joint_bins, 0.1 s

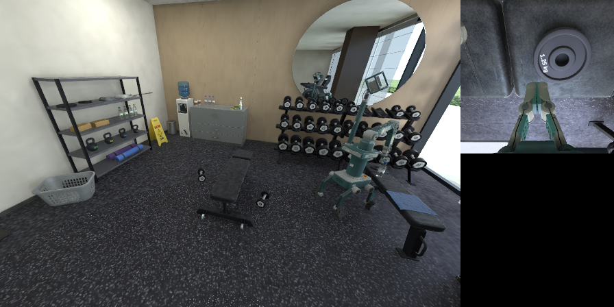R joints -6 66 99 0 15 33, 489 51 581, -1 0 -100, 46 89 0, 0. Base. Camera -2056 -1386 1642, 24 87 -44, 97 -25 3

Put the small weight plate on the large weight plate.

128 132 124 128 128 128 40 128 128 128
